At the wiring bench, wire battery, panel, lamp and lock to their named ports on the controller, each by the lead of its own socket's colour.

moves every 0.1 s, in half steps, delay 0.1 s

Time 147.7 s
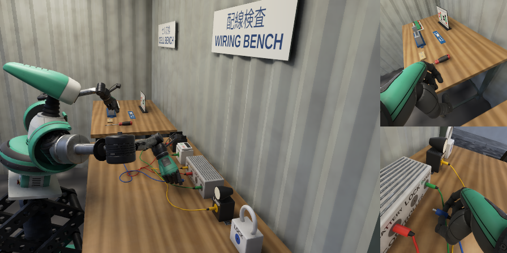C517 R493643511538592513532500405002t520534606i519558608m506545563r490543556l478542551e444579451 L384609671541591510523500403015t517474607i517432608m506456574r490460566l479461559e287587639

R499498503
hold
hold
hold
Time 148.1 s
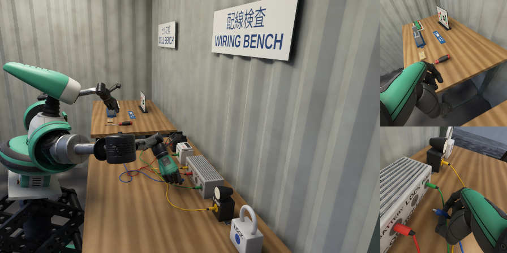C517 R493643512538591513532500405002t520534606i519558608m506545563r490543556l478542551e444579451 L384609671541591510523500403015t517474607i517432608m506456574r490460566l479461559e287587639

R526504503500496500500
R549506506500490500500
R559506508500490500500
R547504507500492500500t499506498i501493497
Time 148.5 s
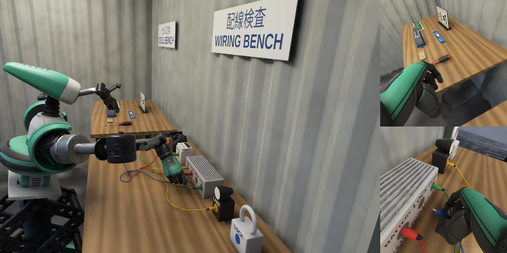C517 R499643513538592514536500407002t520534606i519558608m506545563r490543556l478542551e444580452 L384609671541591510523500403015t517474607i517432608m506456574r490460566l479461559e287587639

R527500505t499507497i502492496
R510498502t499506497i501493496
Rt499505497i501495497
hold
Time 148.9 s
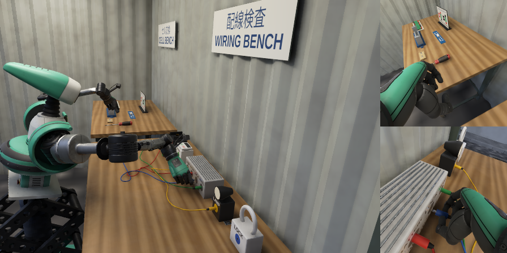C517 R504644514537592515538500407002t519534606i519557608m506545563r490543556l478542551e445580454 L384609671541591510523500403015t517474607i517432608m506456574r490460566l479461559e287587639

hold
R503500496t500504498
R506500495
R510498498
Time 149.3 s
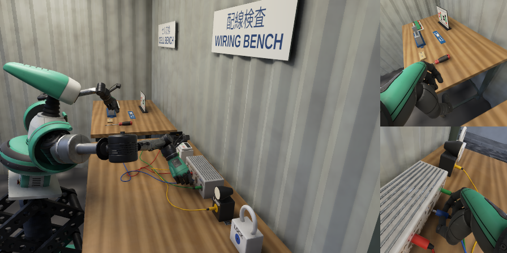C517 R504644513537591515538500407002t519534606i519558608m506545563r490543556l478542551e445580454 L384609671541591510523500403015t517474607i517432608m506456574r490460566l479461559e287587639

R510498502
R511498504
R511500504
hold
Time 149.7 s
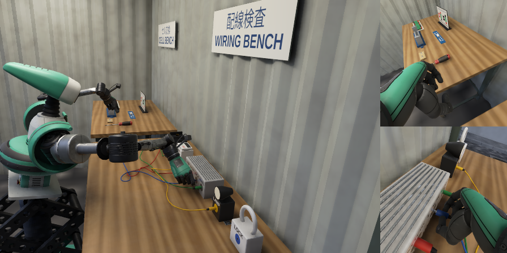C517 R506644513537592515538500407002t519534606i519558608m506545563r490543556l478542551e445580454 L384609671541591510523500403015t517474607i517432608m506456574r490460566l479461559e287587639

Rt501506498i501493497
Rt501507497i501492496
Rt501508496i502491495
Rt501509495i502490494
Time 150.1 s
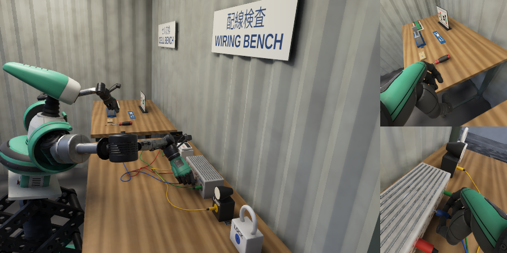C517 R506644514537591515538500407002t518534606i518557608m506545563r490543556l478542551e445580455 L384609671541591510523500403015t517474607i517432608m506456574r490460566l479461559e287587639

R504500503500504500500t502516491i503484490m500500501r500500501l500500501
R504500505500512500500t503523486i505478485
R505500506500516500500t504523485i505478484
R511498508500516500500t504524485i505477484l501500500
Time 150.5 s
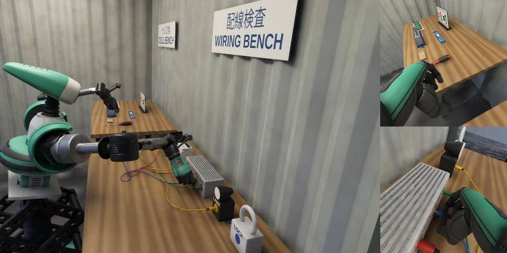C517 R506644514538591513533500406001t517535606i519557607m506545563r490543557l478542552e446580456 L384609671541591510523500403015t517474607i517432608m506456574r490460566l479461559e287587639

R515498508500514500500m500500499r500500499
R518498511500514500500
R520500510500512500500
R518502511500508500500
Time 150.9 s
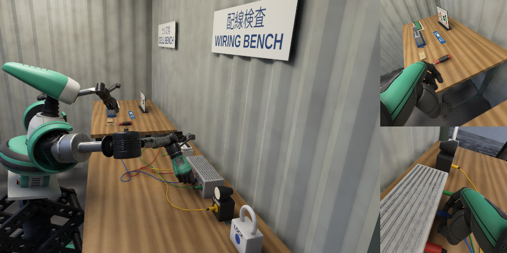C517 R508644515539592509523500403001t516535606i518557608m506545563r490543556l478542551e448580462 L384608671541591510523500403015t517474607i517432608m506456574r490460566l479461559e287587639

R517500508
hold
hold
hold
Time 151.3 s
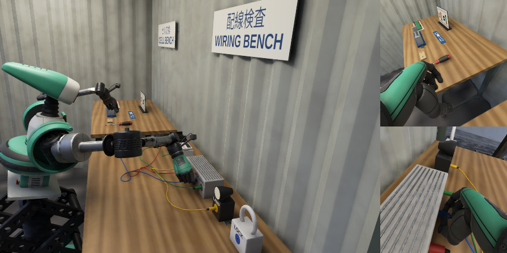C517 R508643515539592508522500402000t515535605i518557608m506545562r490543556l479542551e448580463 L383608671541591510523500403015t517474607i517432608m506456574r490460566l479461559e287587639

R517502503
R518502500
hold
R515502504
R507502501500492500500
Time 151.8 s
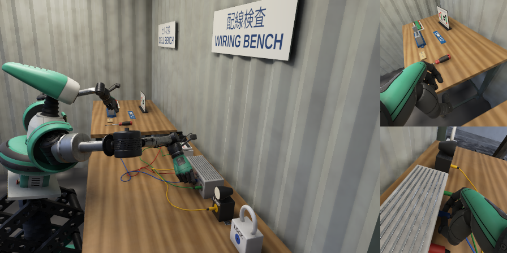C517 R508643515539592509522500402000t515535605i518557608m506545562r490543556l479542551e448580463 L383608671541591510524500403015t517474607i517432608m506456574r490460566l479461559e287587639

R501502497500482500500
R497502495501482502500
R497502495501486502500
R498502496t504524484l500500499
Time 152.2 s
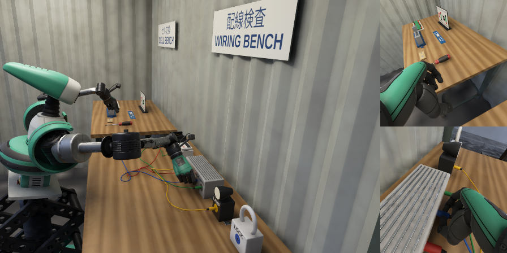C517 R508643515539591512530500405001t517535606i519557608m506545562r490543556l479542551e447580459 L384609671541591510523500403015t517474607i517432608m506456574r490460566l479461559e288587639

hold
hold
Rt501513493i502487493
R501502497t501500500i500499500l500500501
Rt500499500i499500500
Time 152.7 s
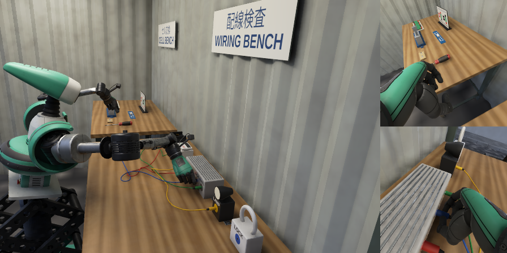C517 R508644514538592513533500406001t518535606i519557608m506545562r490543556l478542551e446580458 L384609671541591510524500403015t517474607i517432608m506456574r490460566l479461559e287587639

R504500498t499498499i497501499
R501492497t499498499i499502499
R495482498500498500500t500497500i500502500e497490495
R483470501500494500500t500492500i499510500m500499504r500498504l501498502e491486486
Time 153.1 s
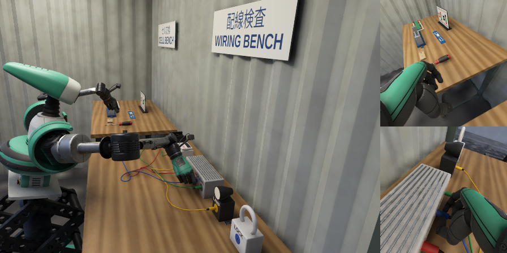C517 R508643514538592513533500406005t518532606i518558608m506545562r490543556l478542551e446580457 L384609671541591510523500403015t517474607i517432608m506456574r490460566l479461559e287587639

R471464509500488500500i499509500m500499506r500499504l500499503e491484485
R452464525500482500500t500497500m500501507r500498507l501498505e491486486
R435466541500476500500i500502500m500500506e492486488
R424470555500472500500m500500505r500500503e495482498
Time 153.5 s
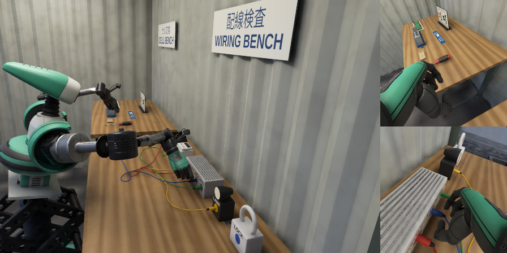C517 R502637516537592516540500408016t518525606i517568608m506544568r490541560l478540554e445577454 L384609671541591510523500403015t517474607i517432608m506456574r490460566l479461559e287587639

R419474562502468499500m500499504r500500502l500500502
R418480569502468499500r500500502l500500502
R417484572500468500500
R417488574500468500500r500500502l500500501
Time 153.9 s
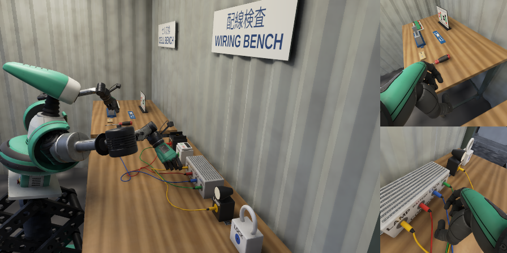C517 R486632528533591524558500418015t518526606i518568608m506544574r490541564l479540558e444574455 L384609671541591510523500403015t517474607i517432608m506456574r490460566l479461559e287587639

R417488574500466500500l500500501
R419490573501466502500e502476543
R419492573501468502500
R419494573502468499500
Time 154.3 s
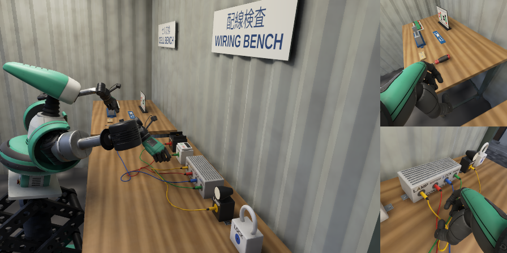C517 R470629544527591530575500434014t518526606i518568608m506543574r490541566l478539559e445570463 L384609671541591510524500403015t517474607i517432608m506456574r490460566l479461559e287587639

R420498575500468500500
R420498575500468500500
R421498577501468502500
R421500577503466501500
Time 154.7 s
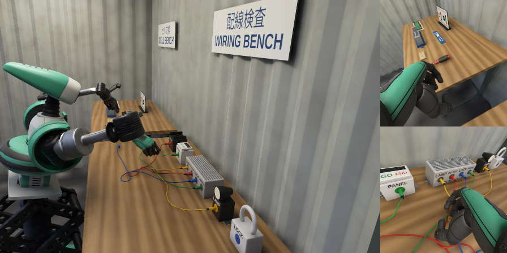C517 R453629559521591535587499451014t518526606i518568608m506543574r490541566l478539559e446567476 L384609671541591510524500403015t517474607i517432608m506456574r490460566l479461559e287587639

R421502577503466501500e491488566
R421502577500468500500
R421502577500468500500
R421506577501468502500
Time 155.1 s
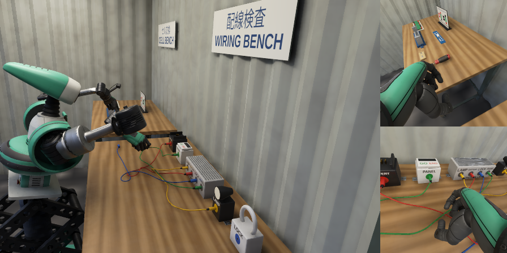C517 R437629574512591540596500472014t518526606i518568608m506543574r490541566l478539559e444565490 L384609671541591510524500403015t517474607i517432608m506456574r490460566l479461559e287587639

R424508578503466501500
R424508578503466501500
R424508578502468499500
R424512578500468500500
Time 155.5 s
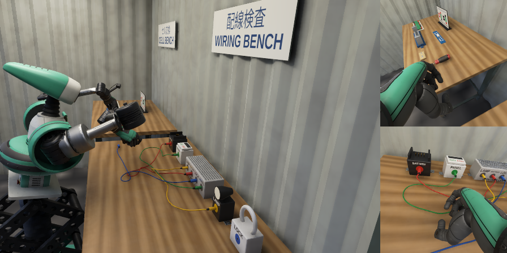C517 R421631590502591542600500494014t518526606i518568608m506543574r490541566l478539559e441565504 L384609671541591510524500403015t517474607i517432608m506456574r490460566l479461559e287587639

R425514579500468500500e469508565
R426518579501468502500e469512561
R428522578503468501500e466516560
R435526570503470501500e474530552 Le500500500
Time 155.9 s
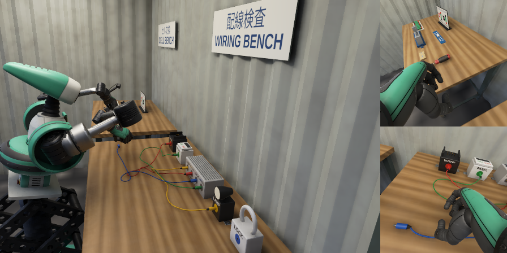C517 R406634606493591541599500516014t518526606i518568608m506543574r490541566l478539559e435567518 L384609671541591510524500403015t517474607i517432608m506456574r490460566l479461559e287587639

R446532560502474499500e487554544
R464528546502480499500e498562529
R479526530503486501500e504560518
R491516513501492502500e505536506
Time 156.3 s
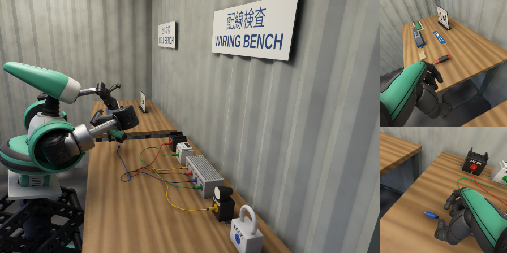C517 R394639619486591539594500534014t518526606i518568608m506543574r490541566l478539559e431576527 L384609671541591510523500403015t517474607i517432608m506456574r490460566l479461559e287587639

hold
R502500499
hold
hold
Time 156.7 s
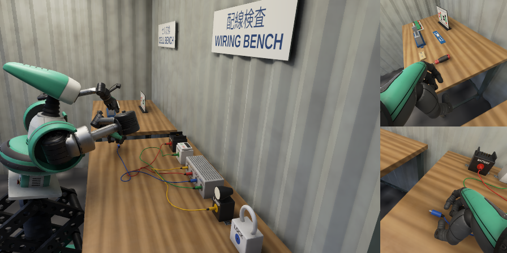C517 R393641620484591539593500537014t518526606i518568608m506543574r490541566l478539559e431581528 L384609671541591510523500403015t517474607i517432608m506456574r490460566l479461559e287587639

hold
hold
hold
R501500497
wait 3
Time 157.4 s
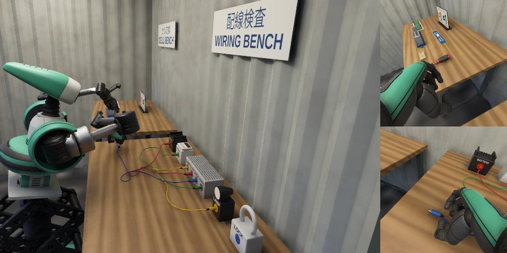C517 R393641620484591539593500537014t518526606i518568608m506543574r490541566l478539559e432581528 L384609671541591510523500403015t517474607i517432608m506456574r490460566l479461559e287587639

R501506506e498512505
R504514514e499526507
R504526518e500542509
R506532522e498552510
R501538517e499558507
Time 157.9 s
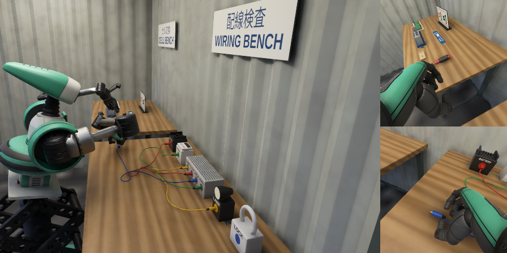C517 R394645623484591539593501537014t518526606i518568608m506543574r490541566l478539559e431588529 L384609671541591510523500403015t517474607i517432608m506456574r490460566l479461559e287587639

R501534513e500556504
R501528506502500499500e500546500
R501520502e500534500
Re501516497
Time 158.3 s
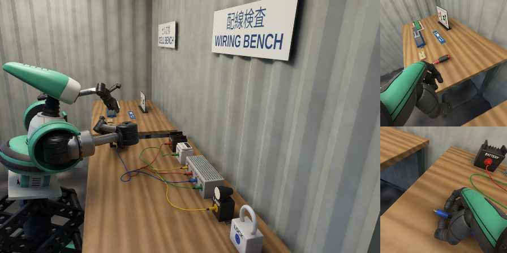C517 R394651625484591539593501537014t518526606i518568608m506543574r490541566l478539559e431596530 L384609671541591510523500403015t517474607i517432608m506456574r490460566l479461559e287587639

hold
R500504500t499500501i499500500
hold
Rt498500501m500500501
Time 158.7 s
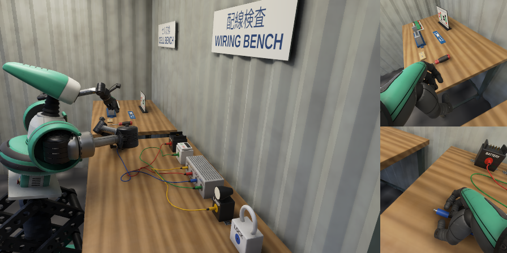C517 R395652625484590539593500537014t518527606i518568607m506543574r490541566l478539559e431598530 L384609671541591510523500403015t517474607i517432608m506456574r490460566l479461559e287587639

hold
Rt498499501
hold
hold
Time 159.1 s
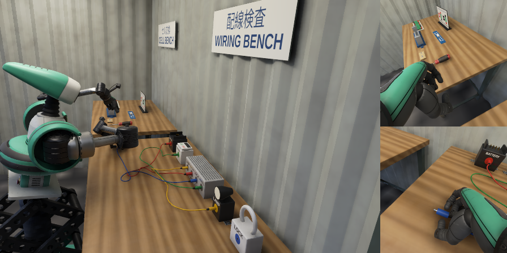C517 R394652625484590539593500537014t518527606i517568607m506543574r490541566l478539559e431598530 L384609671541591510523500403015t517474607i517432608m506456574r490460566l479461559e287587639

R500506500t499504500i500495500
Re499516498
Rt500504500
Ri501495500
Rt500502501
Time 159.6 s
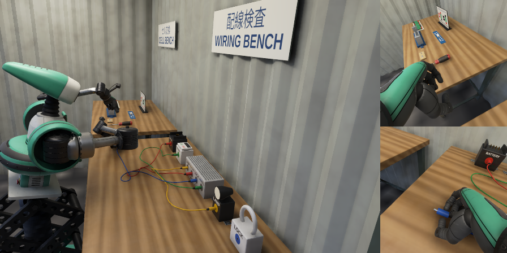C517 R394652625484590540593500537008t518530606i518563607m506543574r490541566l478539559e431600530 L384609671541591510523500403015t517474607i517432608m506456574r490460566l479461559e287587639

Rt499502501i500496501
Rt499503501i500496501
Rt499504500i500495500
Ri500495500
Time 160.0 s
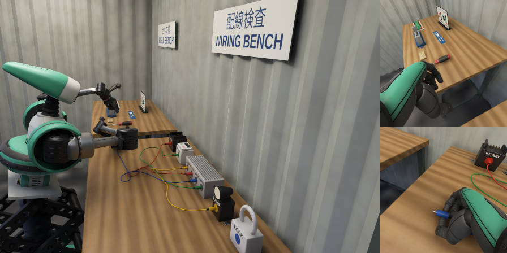C517 R394652625484590540593500537004t518532607i518559608m506543574r490541566l478539559e431600530 L384609671541591510523500403015t517474607i517432608m506456574r490460566l479461559e287587639

Rt500502499i501498499m500500499
Rt500506497i501494496m500500497r500500497l501500498
Rt500511494i502490493
R500506500i502489494m500500497l501500497
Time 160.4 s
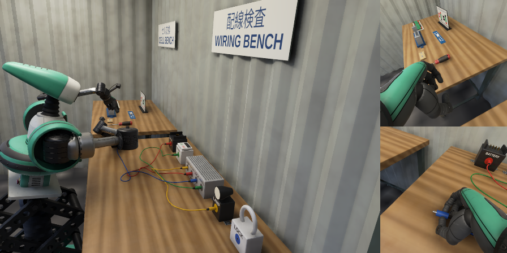C517 R395652625484590540593500537002t518533606i519558608m507543573r490541566l479539559e431600530 L384609671541591510523500403015t517474607i517432608m506456574r490460566l479461559e287587639

R500504500t500512495i502489495m500500497r500500497
R502498499m500500497l500500498e502510499
R503488496498502501500m500500497r499500497l500500498e503510496
R507472490495504503500i502489494m500500497r499500497l500500498
